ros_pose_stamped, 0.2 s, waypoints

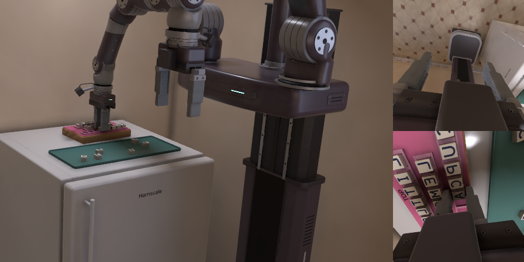R 91 -648 49, 0 0 -100, -6 100 0, 28. L 391 133 321, 0 0 -100, 0 -100 0, 94. Base. Camera 1075 960 554, -65 -72 -26, -76 65 8
right_pose: {position: {x: 0.0912, y: -0.6480, z: 0.0491}, orientation: {x: -0.030, y: 1.000, z: -0.002, w: 0.000}}
right_gripper: {position: 0.0275}
left_pose: {position: {x: 0.3912, y: 0.1333, z: 0.3207}, orientation: {x: -1.000, y: 0.000, z: 0.001, w: 0.001}}
left_gripper: {position: 0.0940}
base: {forward: 0.0000, left: 0.0000, turn_left: 0.000}

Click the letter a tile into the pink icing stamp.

right_pose: {position: {x: 0.0910, y: -0.6478, z: 0.0489}, orientation: {x: -0.032, y: 0.999, z: -0.004, w: 0.000}}
right_gripper: {position: 0.0347}
left_pose: {position: {x: 0.3912, y: 0.1333, z: 0.3208}, orientation: {x: -1.000, y: 0.000, z: 0.001, w: 0.000}}
